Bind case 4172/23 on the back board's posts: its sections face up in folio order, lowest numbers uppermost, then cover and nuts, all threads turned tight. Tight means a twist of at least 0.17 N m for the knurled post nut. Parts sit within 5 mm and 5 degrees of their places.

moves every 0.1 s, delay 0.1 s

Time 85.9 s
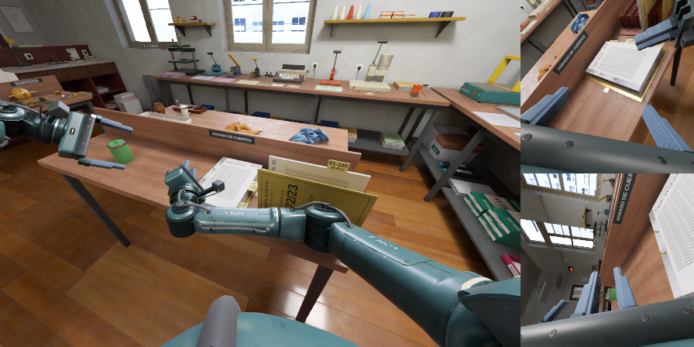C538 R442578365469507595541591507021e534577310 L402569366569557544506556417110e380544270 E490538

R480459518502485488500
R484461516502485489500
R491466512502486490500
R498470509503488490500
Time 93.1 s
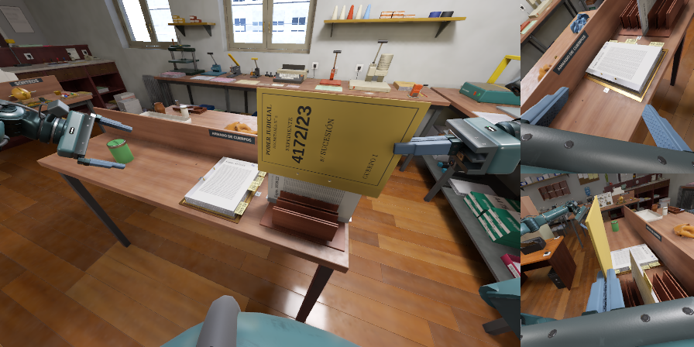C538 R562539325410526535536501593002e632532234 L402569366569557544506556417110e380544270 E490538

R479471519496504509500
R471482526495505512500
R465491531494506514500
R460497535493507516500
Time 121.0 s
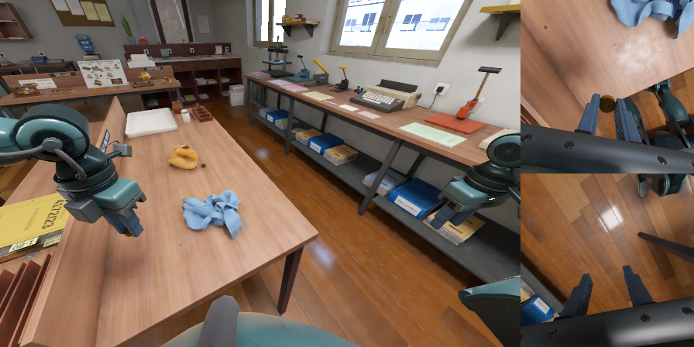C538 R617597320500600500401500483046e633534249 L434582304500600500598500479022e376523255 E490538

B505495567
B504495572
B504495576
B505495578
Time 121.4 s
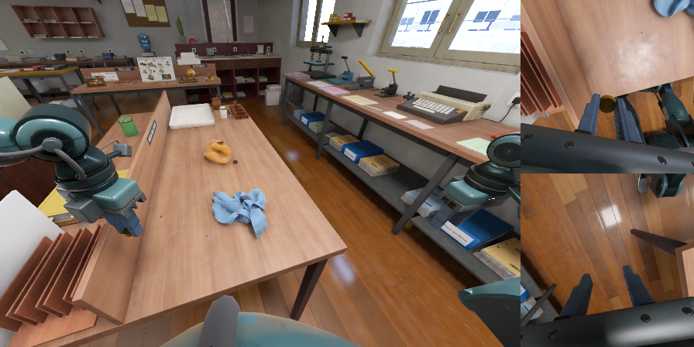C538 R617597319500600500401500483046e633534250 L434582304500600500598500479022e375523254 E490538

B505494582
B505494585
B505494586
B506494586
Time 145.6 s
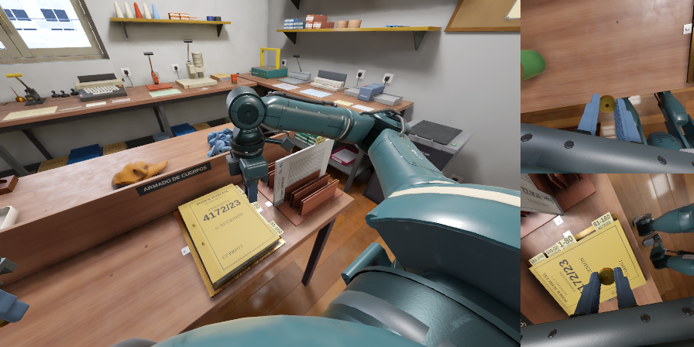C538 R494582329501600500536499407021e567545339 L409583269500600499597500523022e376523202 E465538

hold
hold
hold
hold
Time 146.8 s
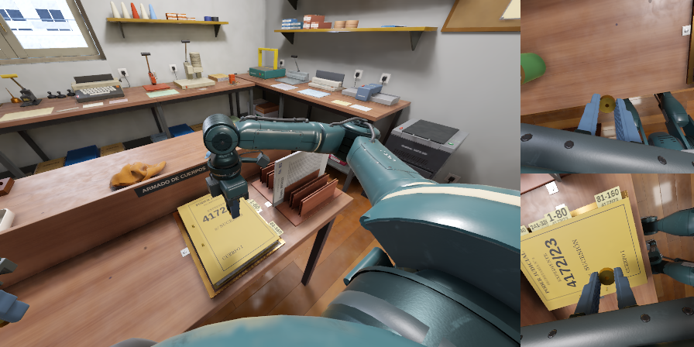C538 R479597324500600498556499417021e550554342 L409583269500600500597500523022e376523202 E465538

R463532486500485502500
R463528487501485500500
R466523489502486499500
R474517492502489499500e469503495
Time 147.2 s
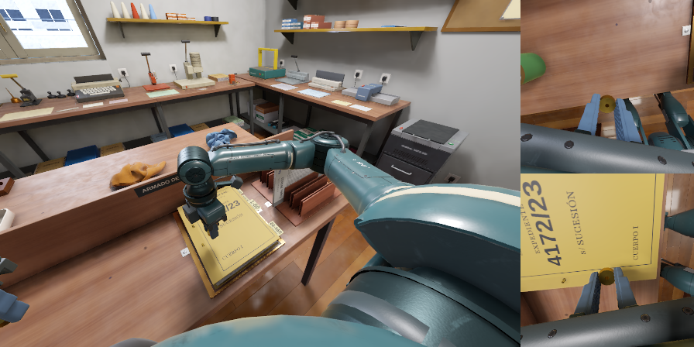C538 R463610318499600498572500431021e535560340 L409583269500600500597500523022e376523202 E465538

R483510495502493499500
R492504498
hold
hold
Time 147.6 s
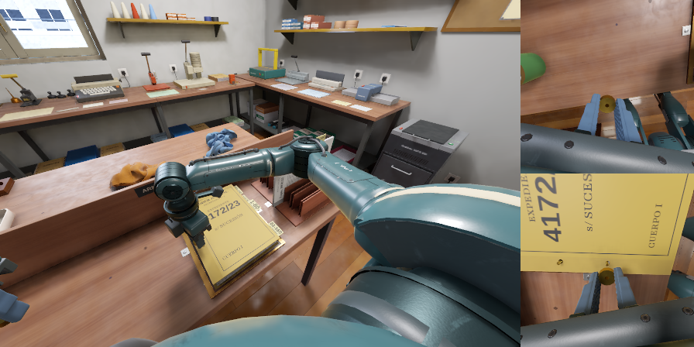C538 R457614316500600500578500438021e529560339 L409583269500600500597500523022e376523202 E465538

hold
hold
R501501501
R503504502
R504506503
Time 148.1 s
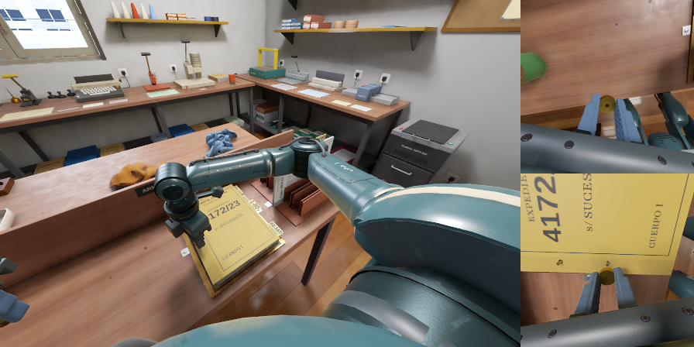C538 R458615317500600500578500437021e530561340 L409583269500600500597500523022e376523202 E465538

R504507503
R503506502
R501504501
hold
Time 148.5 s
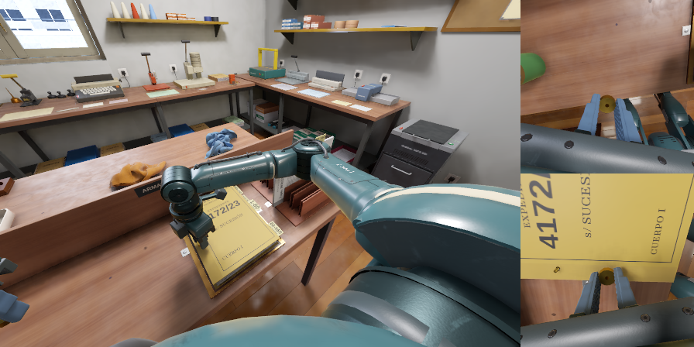C538 R459617318500600500578500437021e531562340 L409583269500600500597500523022e376523202 E465538

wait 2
R500500500
hold
R500501500
R500502500
R500503500
R500504500
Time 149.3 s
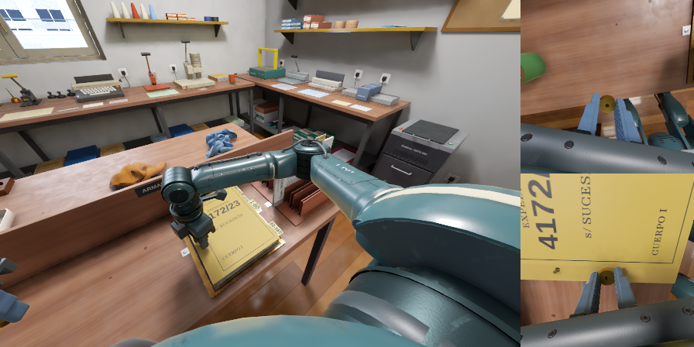C538 R459618318500600500578500437021e531562339 L409583269500600500597500523022e376523202 E465538

R500504500
R500503500
R500503500
R500503500
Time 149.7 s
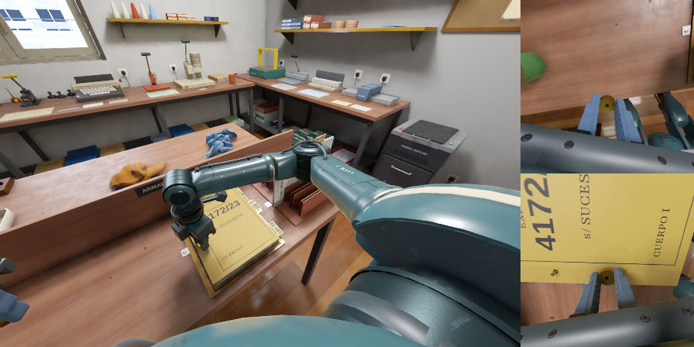C538 R459619318500600500578500437021e531563339 L409583269500600500597500523022e375523202 E465538

hold
hold
R500500500
hold
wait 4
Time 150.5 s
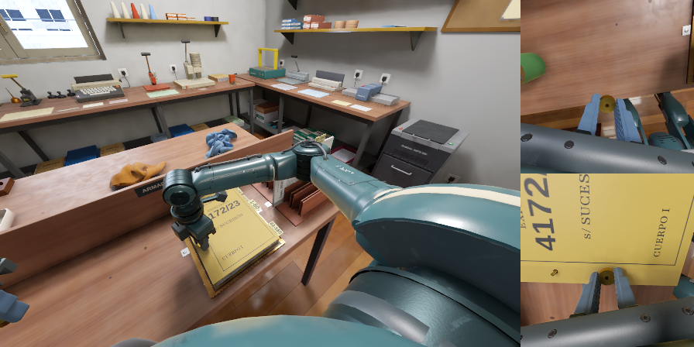C538 R459619318500600500578500437021e531563339 L409583269500600500597500523022e376523202 E465538

R500500500500520500500
R500500500500541500500
R500500500500551500500
R501500500500552500500
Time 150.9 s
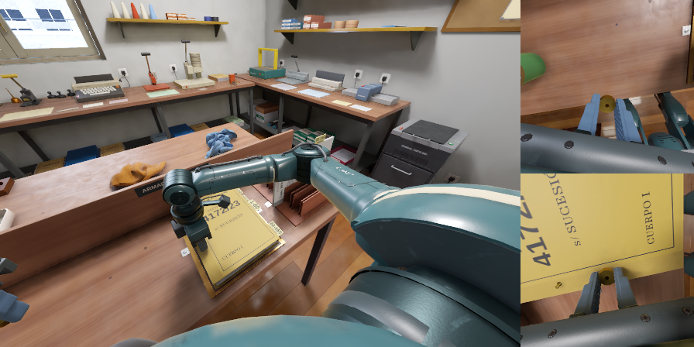C538 R459619318500600500541500409021e532565339 L409583269500600500597500523022e376523202 E465538

R501500499501551500500
R501500499501551500500
R501500499501551500500e500506498
R501500499501552500500
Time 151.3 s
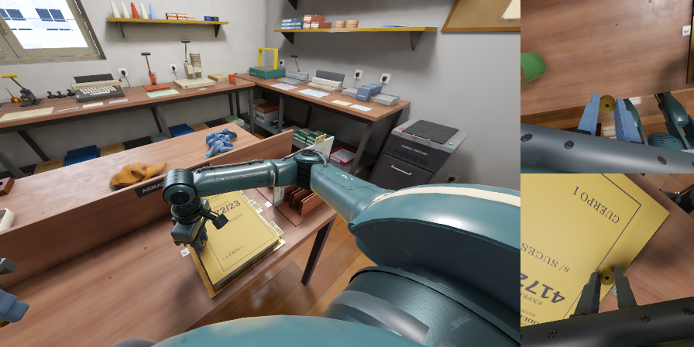C538 R459619318500600500469500405021e532569337 L409583269500600500597500523022e376523202 E465538

R501500499501552500500
R500500499501552500500
R500500498501551500500
R500500498501551500500e499509496
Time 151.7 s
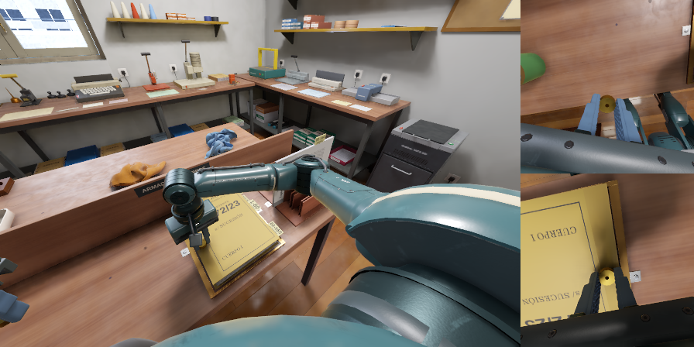C538 R459619318499600500412500452021e532573336 L409583269500600500597500523022e375523202 E465538

R500500498500552500500
R500500498500552500500
R500500498500552500500e498509495
R499500498500552500500
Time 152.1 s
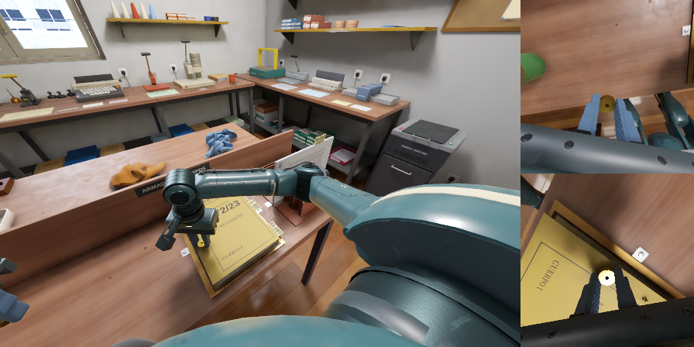C538 R459619318500600500403500524021e532577334 L409583269500600500597500523022e376523202 E465538

R499500498501552500500
R499500498501548500511
R499500498500530500500
R499500498500512500500
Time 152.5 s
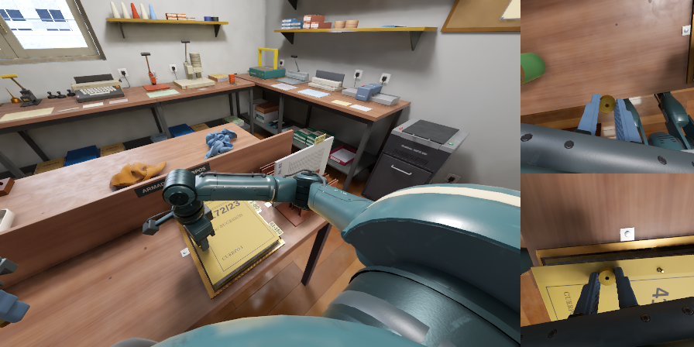C538 R459619318500600500436500577032e531581332 L409583269500600500597500523022e376523202 E465538

hold
R500500500500496500500
R500500500500477500500
R500500501500457500500e501487507
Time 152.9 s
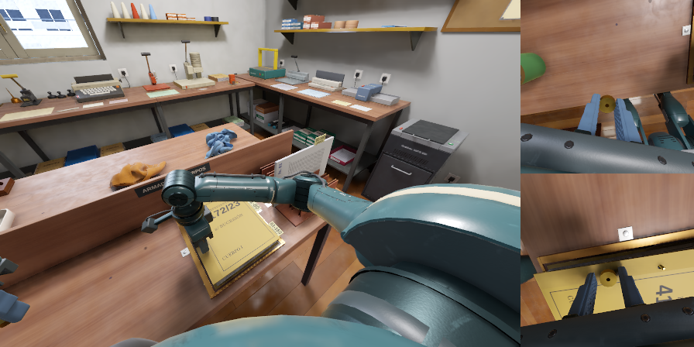C538 R459619318500600500429500570032e531581332 L409583269500600500597500523022e376523202 E465538

R500500501500446500500
R501500501499444500500
R500500499499444499500
R500500500500444500500
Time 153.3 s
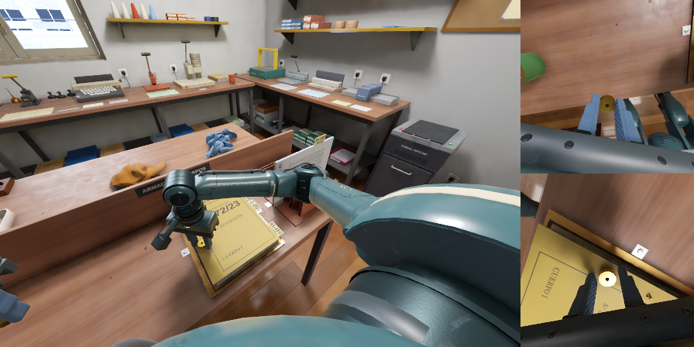C538 R459619318500600500400500498032e532575335 L409583269500600500597500523022e375523202 E465538

R500500500500445500500
R500500500499445500500e500487506
R500500500499445499500
R500500500499444500500
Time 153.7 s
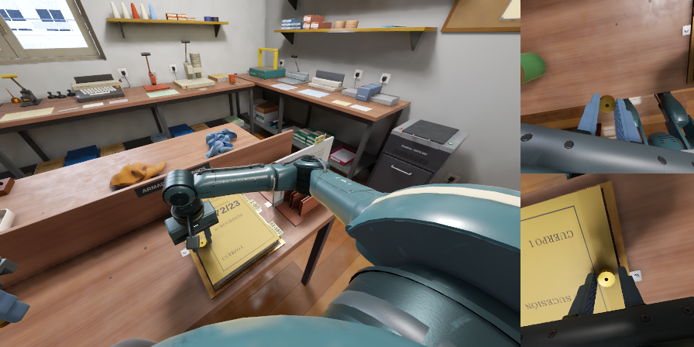C538 R459619318500600500432500427032e532570337 L409583269500600500597500523022e376523202 E465538

R500500500500444500500
R500500500500444500500
R500500500500444500500
R500500500499444500500e500489503
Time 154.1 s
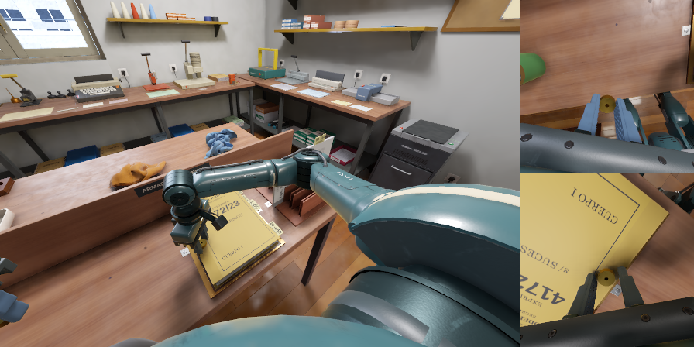C538 R459619318500600500506500400032e532567338 L409583269500600500597500523022e376523202 E465538

R500500500499444500500
R500500500500444500500
R500500500500444500500
R500500500500444500500
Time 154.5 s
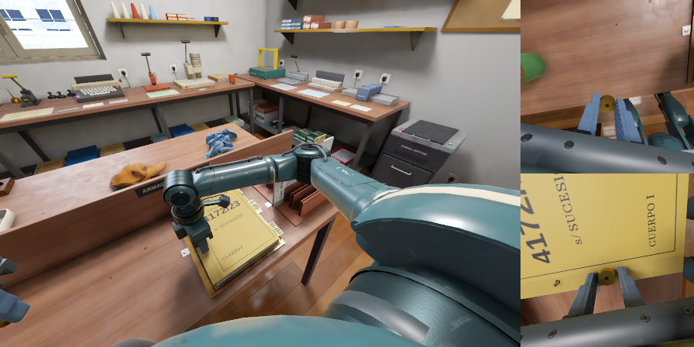C538 R459620318500600500576500435032e532564339 L409584269500600500597500523022e376523202 E465538

R500500501500444500500
R500499500500444500500e498491502
R501500500499444499500
R500500500499444500500
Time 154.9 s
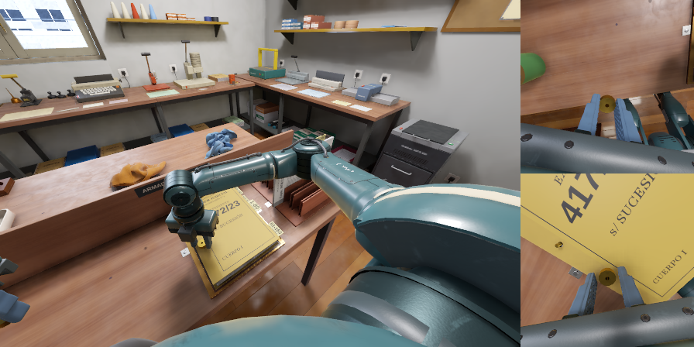C538 R459619318500600500600500510032e531560340 L409583269500600500597500523022e376523202 E465538

R500500500499443500500
R500499500500444500500e500491502
R500500500500444500500
R500500500500444500500
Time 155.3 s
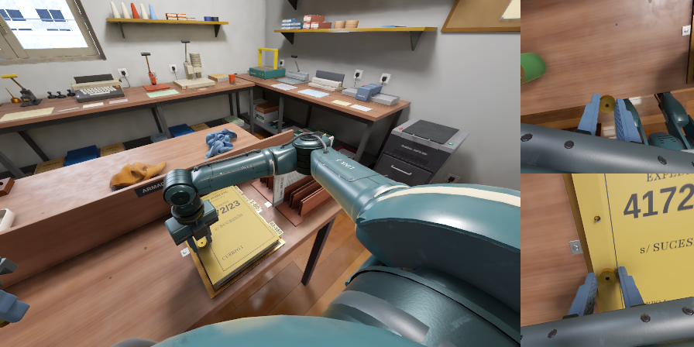C538 R459619318500600500561500579032e531557340 L409583269500600500597500523022e376523202 E465538

R500500500499444500500
R500500500499448500500
R500500500500467500500
R500500500500487500500
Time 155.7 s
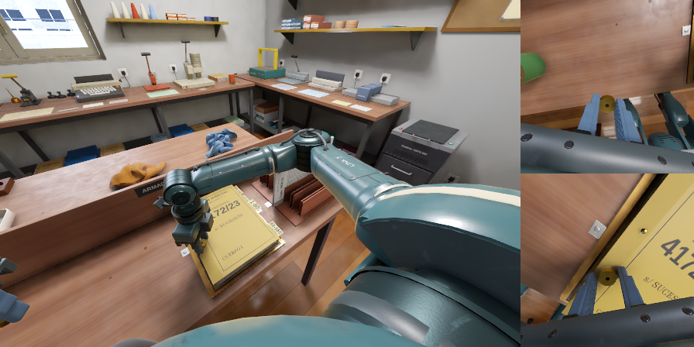C538 R459619318500600500498500600032e531556341 L409583269500600500597500523022e376523202 E465538

hold
hold
R500500500500500500468
hold
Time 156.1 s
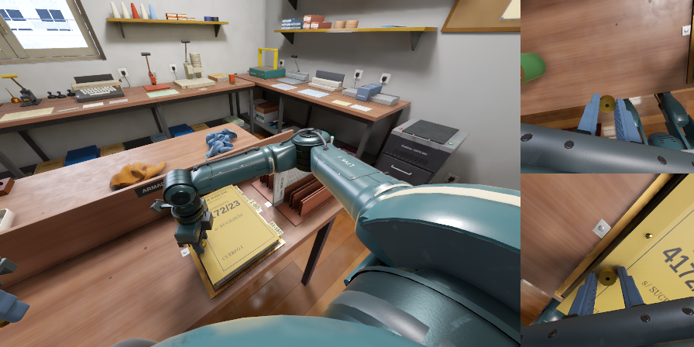C538 R459619318500600500495500600029e531556341 L409583269500600500597500523022e376523202 E465538

hold
hold
R500500499500504500500
R500500499500523500500e500500500
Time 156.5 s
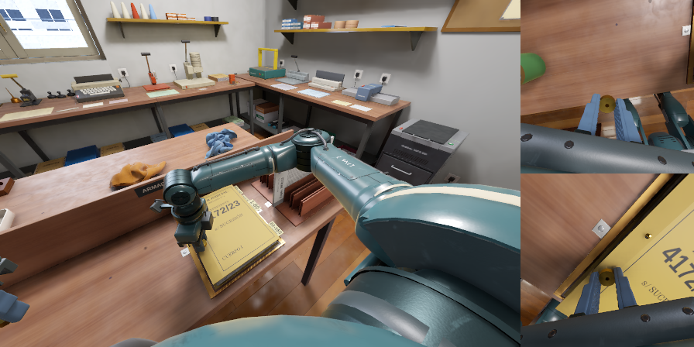C538 R459619318500600500497500600021e531556341 L409583269500600500597500523022e376523202 E465538

R500500499500543500500
R500500499501553500500
R500500499501556500500
R500500499501556500500e499504499
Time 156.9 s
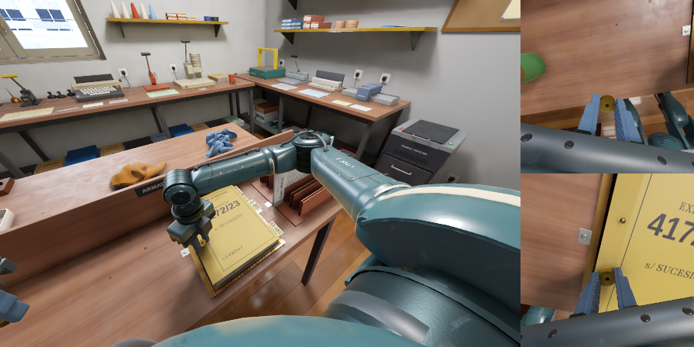C538 R459619318500600500561500579021e531558340 L409583269500600500597500523022e376523202 E465538

R500500499501556500500
R500500499501557500500
R500500499501556500500
R500500499501557500500
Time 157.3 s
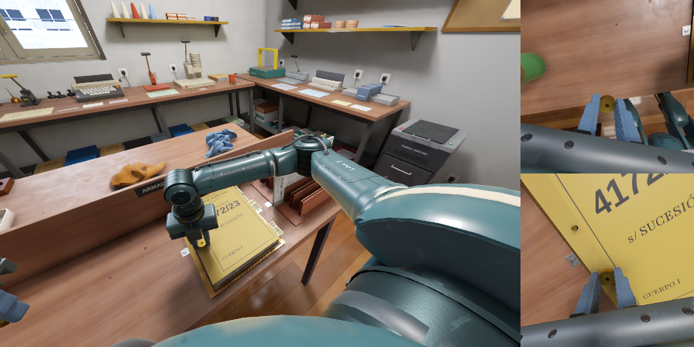C538 R459619318500600500599501511021e531560340 L409583269500600500597500523022e376523202 E465538

R500500499501556500500
R500500499501557500500e500504499
R500500499500557500500
R500500499500557500500
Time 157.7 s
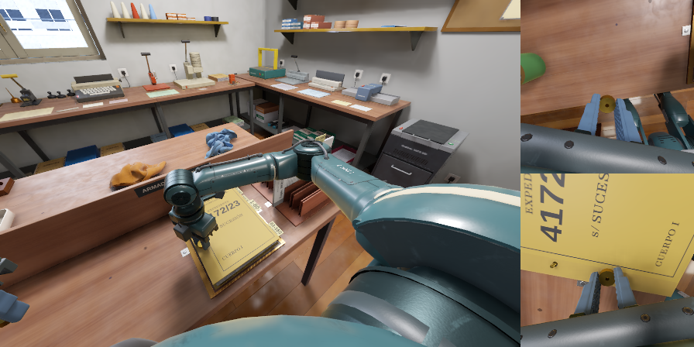C538 R459619318499600500576500435021e532563339 L409583269500600500597500523022e376523202 E465538

R500500499500555500500
R499500499501556500500
R499500499501556500500
R499500499500556500500
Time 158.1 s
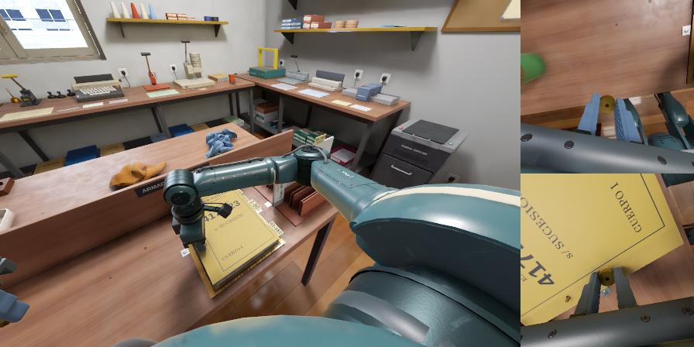C538 R459619318500600500506500400021e532567338 L409583269500600500597500523022e375523202 E465538

R499500499501556500500e500507498
R499500499501557500500
R499500499501556500500
R499500499501556500500
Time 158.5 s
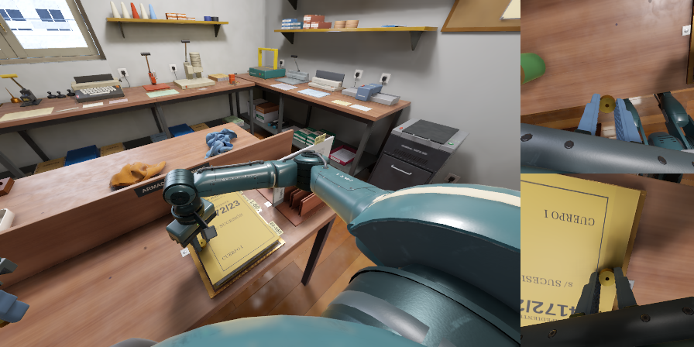C538 R459619318500600500432500426021e532570337 L409583269500600500597500523022e375523202 E465538

R499500499501556500500
R499500499501556500500e499509496
R500500499501556500500
R500500499501556500500
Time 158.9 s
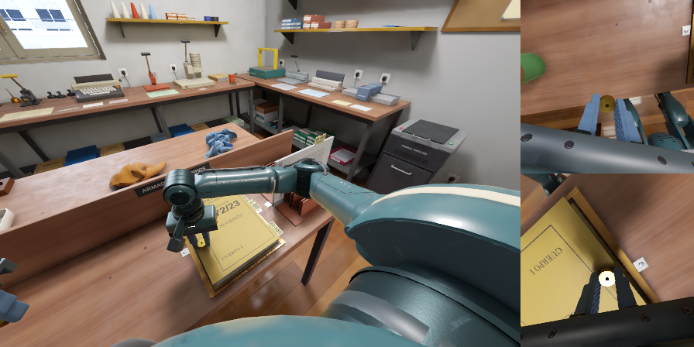C538 R459619318500600500400499498021e532574335 L409583269500600500597500523022e376523202 E465538

R500500499501556500500
R499500499501556500500
R499500499501552500511e498510494
R500500499500533500500
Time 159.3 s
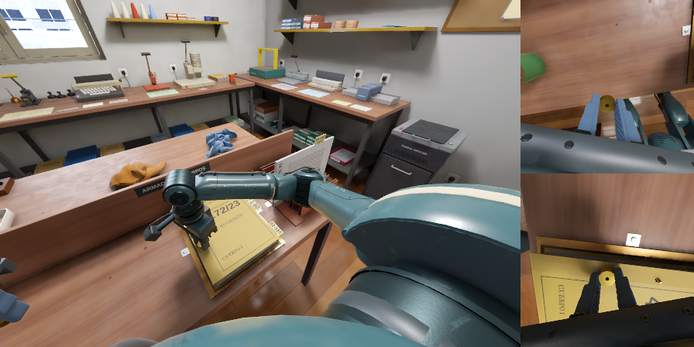C538 R459619318499600500428500569026e532580333 L409583269500600500597500523022e375523202 E465538

R500500500500513500500
hold
R500500500500497499500
R500500500500478499500
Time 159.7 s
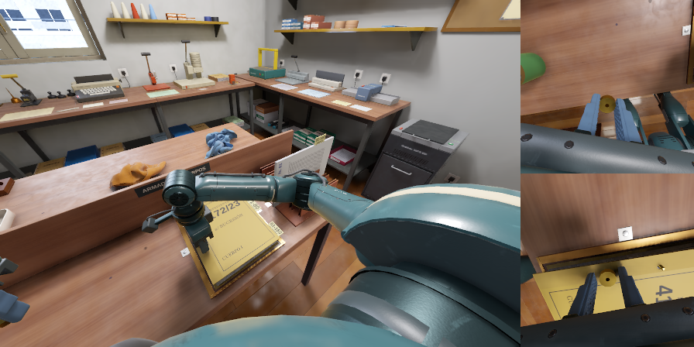C538 R459619318500600500435500576032e531580332 L409583269500600500597500523022e375523202 E465538

R500500500500457500500
R500500501500446500500
R500500501500444500500e502487507
R500500500499444500500
